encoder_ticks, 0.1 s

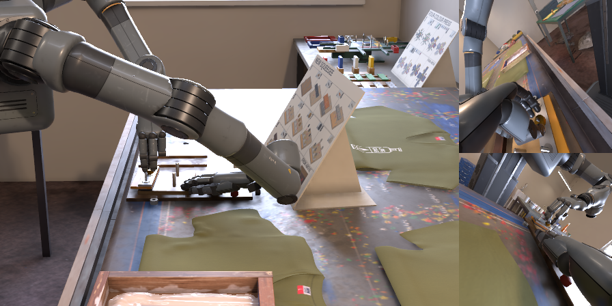R joints 61 46 -96 61 -29 73 54, 480 -103 -23, -17 25 -95, -53 79 30, 28, tips 58 103 74, 33 143 96, 6 153 101, -22 144 97. L joints 93 64 -123 118 -41 24 99, 360 47 64, 0 1 -100, 22 98 1, 23, tips 17 -28 123, 25 -67 124, 6 -66 125, -13 -40 66. Torso joints 696. Base. Camera -84 -1615 657, 35 88 -32, 93 -37 0
2738,2567,955,2742,1714,2876,2666,28,58,103,74,33,143,96,6,153,101,-22,144,97,3108,2782,647,3388,1580,2318,3174,23,17,-28,123,25,-67,124,6,-66,125,-13,-40,66,696,0,0,2048

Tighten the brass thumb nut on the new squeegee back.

2742,2567,949,2743,1704,2866,2672,13,58,103,74,33,142,96,5,144,111,-22,144,97,3089,2773,650,3375,1581,2313,3162,3,16,-32,123,24,-60,124,6,-61,125,-13,-40,66,696,0,0,2048
